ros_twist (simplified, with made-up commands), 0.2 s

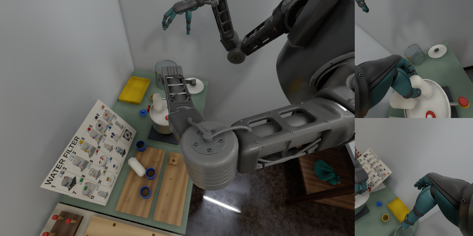R 509 -244 1254, 24 9 -97, 91 33 25, 96, tips 15 -12 123, 21 106 124, 4 106 125, -13 107 122. L 482 -18 1061, 0 0 -100, -32 95 0, 37, tips 15 -20 124, 24 -73 126, 6 -73 126, -10 -43 56. Base. Camera 374 519 1638, 8 -56 -82, -98 -19 3

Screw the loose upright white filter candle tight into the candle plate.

right_twist: {linear: {x: 0.000, y: 0.000, z: 0.000}, angular: {x: 0.00, y: 0.00, z: 0.00}}
right_gripper: {position: 0.096}
right_thumb: {thumb_x: 0.000, thumb_y: 0.000, thumb_z: 0.000}
right_index: {index_x: 0.000, index_y: 0.000, index_z: 0.000}
right_middle: {middle_x: 0.000, middle_y: 0.000, middle_z: 0.000}
right_ring: {ring_x: 0.000, ring_y: 0.000, ring_z: 0.000}
left_twist: {linear: {x: -0.001, y: 0.000, z: 0.000}, angular: {x: 0.01, y: 0.00, z: -1.21}}
left_gripper: {position: 0.023}
left_thumb: {thumb_x: 0.000, thumb_y: 0.000, thumb_z: 0.000}
left_index: {index_x: 0.000, index_y: 0.000, index_z: 0.000}
left_middle: {middle_x: 0.000, middle_y: 0.000, middle_z: 0.000}
left_ring: {ring_x: 0.000, ring_y: 0.000, ring_z: 0.000}
cmd_vel: {linear: {x: 0.000, y: 0.000}, angular: {z: 0.00}}
